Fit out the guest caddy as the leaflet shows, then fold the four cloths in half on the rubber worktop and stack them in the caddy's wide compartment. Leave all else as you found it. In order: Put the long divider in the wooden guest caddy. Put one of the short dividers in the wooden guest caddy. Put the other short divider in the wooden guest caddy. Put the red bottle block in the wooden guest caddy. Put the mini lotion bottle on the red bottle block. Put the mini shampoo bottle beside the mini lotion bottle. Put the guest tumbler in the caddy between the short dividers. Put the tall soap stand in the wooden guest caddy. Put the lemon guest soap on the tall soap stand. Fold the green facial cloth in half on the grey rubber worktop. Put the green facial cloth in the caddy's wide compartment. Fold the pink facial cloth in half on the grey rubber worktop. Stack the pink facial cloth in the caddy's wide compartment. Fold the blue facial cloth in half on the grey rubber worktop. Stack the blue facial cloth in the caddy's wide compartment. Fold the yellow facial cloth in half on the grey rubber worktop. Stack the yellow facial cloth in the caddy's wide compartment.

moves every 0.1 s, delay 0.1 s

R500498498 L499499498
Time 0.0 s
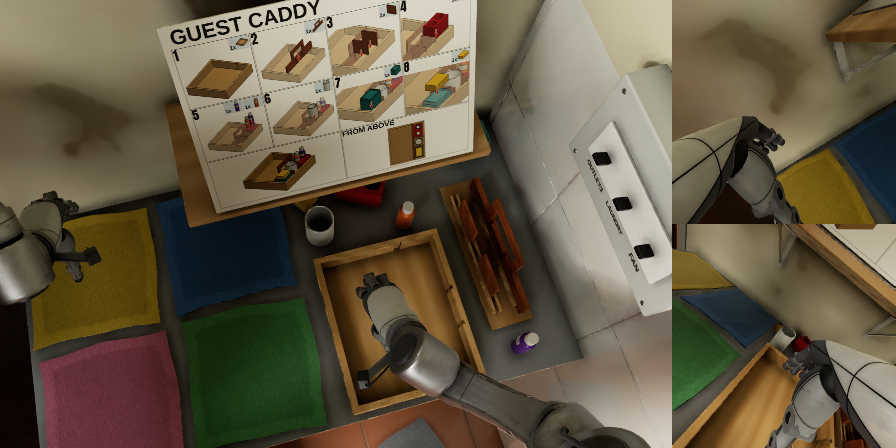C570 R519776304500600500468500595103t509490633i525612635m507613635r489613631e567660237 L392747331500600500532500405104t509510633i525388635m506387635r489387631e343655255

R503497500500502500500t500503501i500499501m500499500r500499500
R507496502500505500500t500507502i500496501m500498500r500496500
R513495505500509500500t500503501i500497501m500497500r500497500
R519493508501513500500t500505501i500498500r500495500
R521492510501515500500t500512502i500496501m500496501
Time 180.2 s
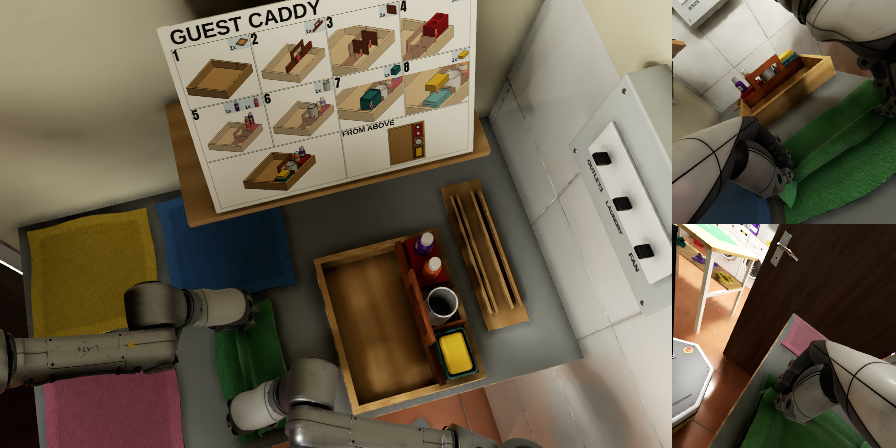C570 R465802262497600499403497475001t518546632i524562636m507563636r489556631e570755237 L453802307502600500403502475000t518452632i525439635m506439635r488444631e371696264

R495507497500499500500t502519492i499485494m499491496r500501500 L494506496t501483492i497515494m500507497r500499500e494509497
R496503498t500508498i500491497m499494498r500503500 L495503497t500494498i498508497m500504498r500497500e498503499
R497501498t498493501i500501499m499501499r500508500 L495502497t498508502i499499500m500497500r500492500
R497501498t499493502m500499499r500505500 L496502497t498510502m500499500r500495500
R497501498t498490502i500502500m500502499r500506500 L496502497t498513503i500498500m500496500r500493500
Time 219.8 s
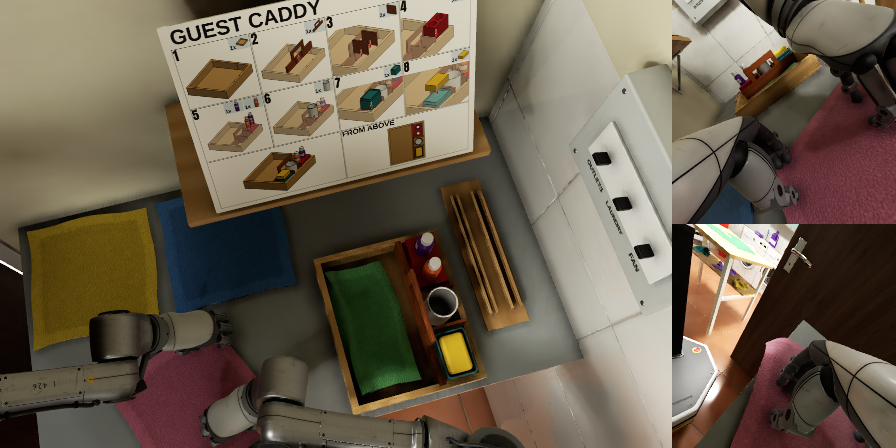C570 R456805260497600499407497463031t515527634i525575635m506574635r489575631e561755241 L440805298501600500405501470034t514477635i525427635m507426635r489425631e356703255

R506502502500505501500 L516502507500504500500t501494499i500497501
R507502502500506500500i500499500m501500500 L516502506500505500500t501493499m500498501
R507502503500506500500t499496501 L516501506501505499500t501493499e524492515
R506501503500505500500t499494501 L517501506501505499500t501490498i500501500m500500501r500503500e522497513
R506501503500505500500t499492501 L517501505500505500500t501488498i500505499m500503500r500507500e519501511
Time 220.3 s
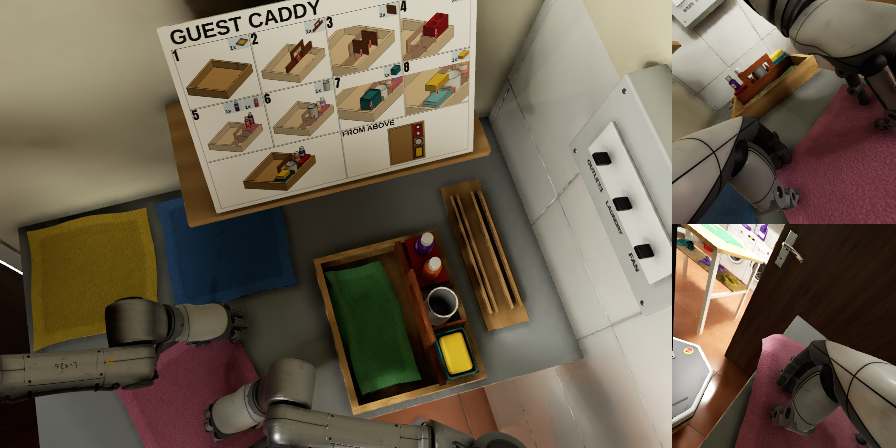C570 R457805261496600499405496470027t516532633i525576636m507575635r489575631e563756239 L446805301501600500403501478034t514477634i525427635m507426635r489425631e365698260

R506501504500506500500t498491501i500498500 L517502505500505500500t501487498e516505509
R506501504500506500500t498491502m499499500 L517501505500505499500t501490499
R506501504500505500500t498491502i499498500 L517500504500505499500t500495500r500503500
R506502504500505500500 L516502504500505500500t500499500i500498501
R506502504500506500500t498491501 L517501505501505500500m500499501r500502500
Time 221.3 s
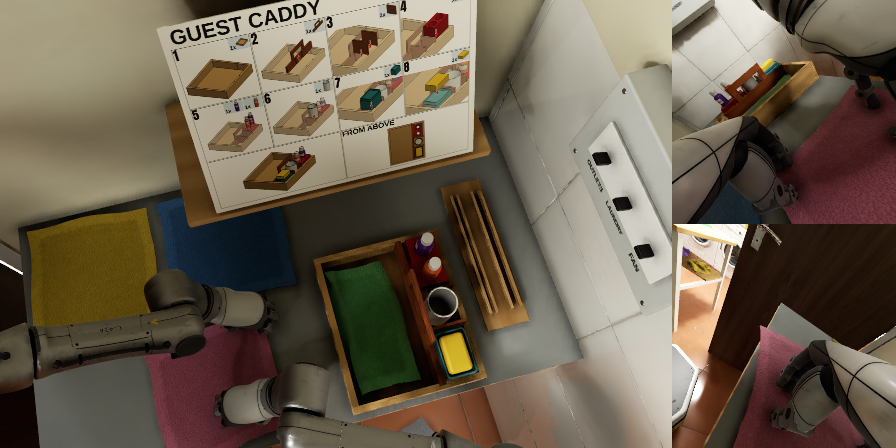C570 R461805265496600500401496490030t515527634i524574636m506575635r489575631e567759235 L462805306502600500400502495027t514475635i524433635m506431635r489435631e377707266

hold
Ri501501500
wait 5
Ri499501500
hold
hold
R502498500500499500500 L502498500
R502495500500498500500 L501494500500499500500
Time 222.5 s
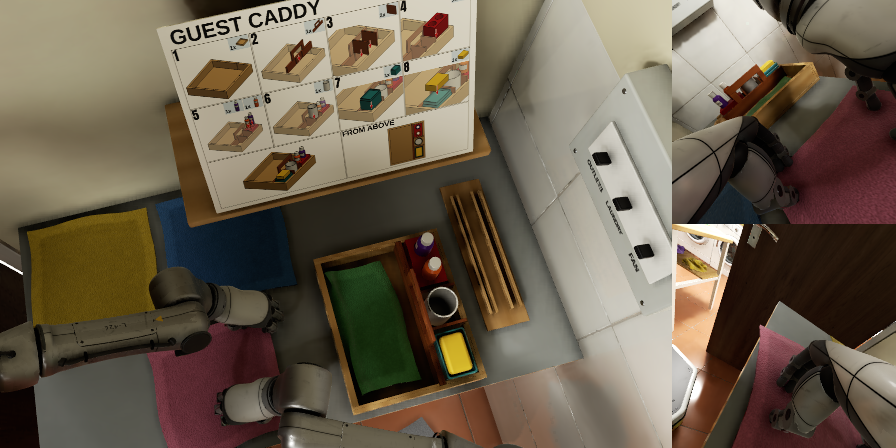C570 R461804265497600500400497491035t514524635i524575635m506575635r489575631e568759235 L463805307501600500400501496027t514474635i524432635m506431635r489435631e377707267

R501492498500497500500 L499491498500497500500r500501500
R499490496500496500500t500498500i501500500 L495489495501495500500e496485499
R496491492500495500500t501506499 L485491491501493500500t500502500i500495500m500496500r500490500e492479496
R494493489500494500500t501508499 L475494489500491500500t499503500i500494500m500495500r500491500e489476494
R492496487500493500500 L470496487500490500500r500491500e482482490
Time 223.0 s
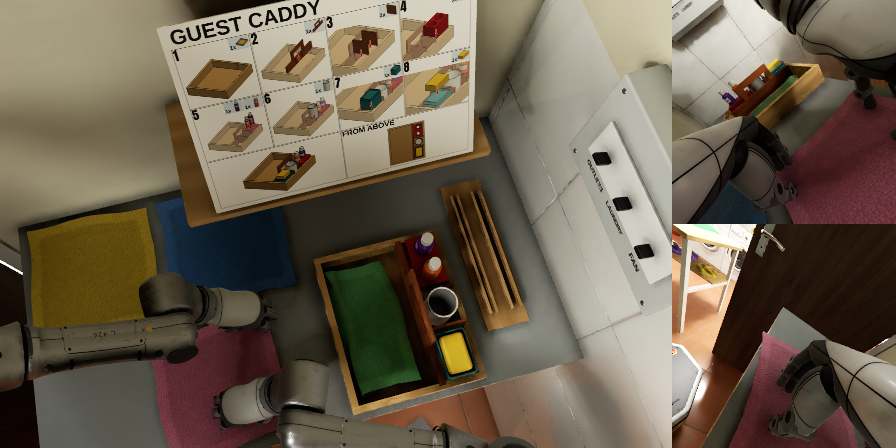C570 R461801263497600499401497484037t514521635i525575635m506575635r489575631e567756237 L458801305501600500401501487026t515471634i524429635m507428635r489431632e375699266

R491497488500493500500 L469497486500491500500e470498484
R490500490500494500500 L472500486500492499500
R489502493500494500500t500501500 L477502489500493499500
R489505494500495500500 L482506491500495500500
R492507496500497500500 L487508493500497500500
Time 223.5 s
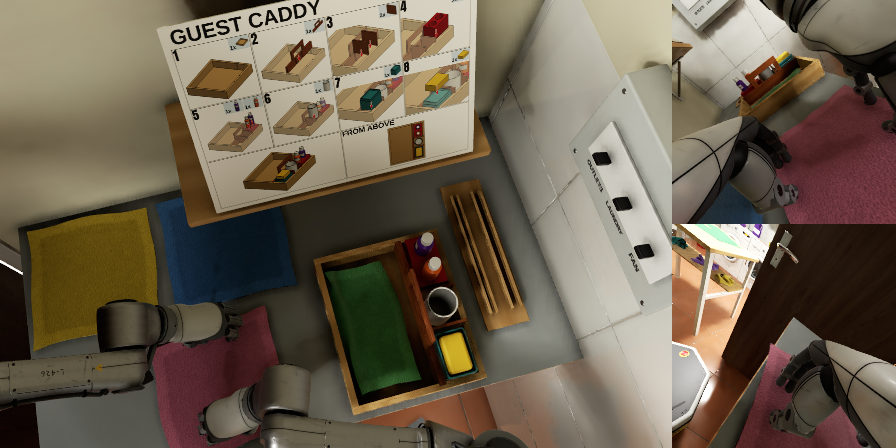C570 R455801259497600499404497472032t515526634i525575635m506575635r489575631e562755240 L443801300502600501404502472032t515473634i525425635m507425635r489425632e359698257

R496508497500498501500 L493509495500498500500
R499507498 L499508497
R501506499500499500500 L501505498
R501504499 L501504498
hold
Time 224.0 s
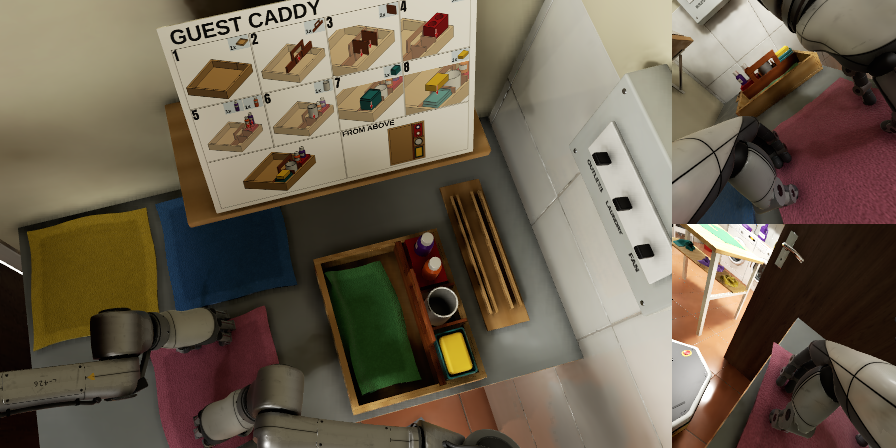C570 R453805258497600499405496469032t515527634i525575635m506575635r489575631e560757240 L440805298502600501405502470031t515473634i524425635m507425635r489425632e354703254

hold
R501502499t500501500i500498500m500498500r500498500 Lt500498500m500501500r500502500
Rt500504500m500499500r500496500 Lt500496499r500503500
Rt501513498i499493499m500496499r500494500 Lt501488497i500505499m500503499r500504500
Rt502521494i499489497m500494498 Lt502480495i499510498m500505499
Rt502525492i498487496m500492497r500496500 Lt502474492i499514497m500507498
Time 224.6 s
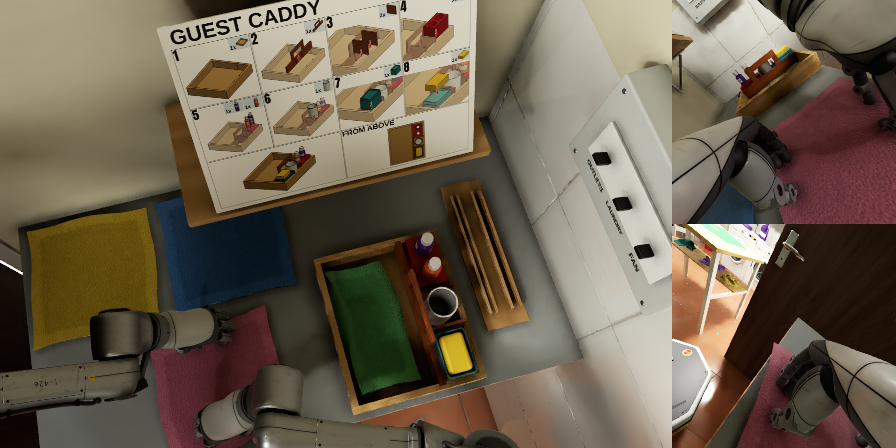C570 R453805258497600499405497469027t515528634i525572635m506572635r489571631e559757240 L440805298502600501405502470026t515469633i525426635m507426635r489428632e354703254

Rt502521493i499490497m500494498r500497500 Lt502478492i499513496m500507498r500502500
Rt500508497i500496499 Lt500487495i499510497m500507498r500503500
Rt499502500i500498500m500499500r500498500 Lt499497500i500506499m500504500r500504500
Rt499505498i500496499m500498500r500498500 Lt499496499i500507498m500504499
Rt499504499r500497500 Lt499496499i500507498m500504499r500503500
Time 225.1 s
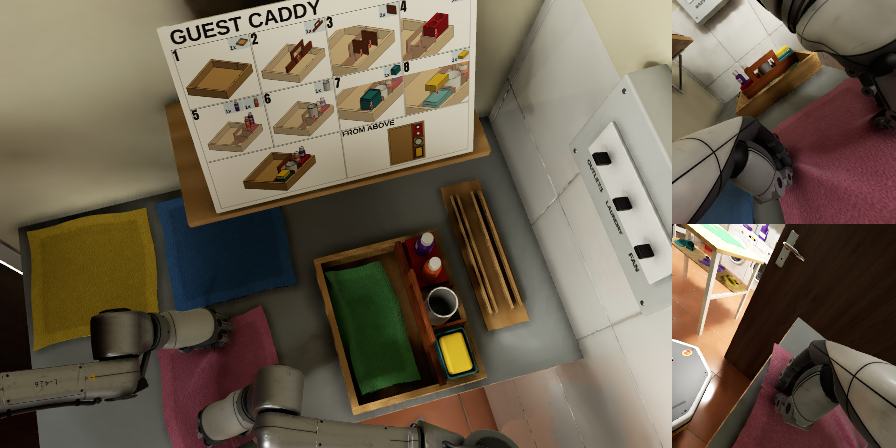C570 R453805258497600499405496469003t518546630i524564633m506566633r489567631e559757240 L440805298502600501405502470002t519451629i524434634m507432634r489432632e354704253

Rt500511496i499492498m500496500 Lt499493498i499508498m500505499r500503500
Rt500511496i499491498m500496499 Lt499494498
Rt500514494i499489497m500495499r500499500 Lt500488495i499511496m499506498
Rt501515494m500495499r500498500 Lt500487494i499512496m499507498r500502500
Rt501516493i498488496m500495499 Lt500486494
Rt501517493m500495499r500498500 Lt500486494i498512496m500507498
Rt501517492i498487495m500494498r500498500 Lt501485493i498513495r500501500
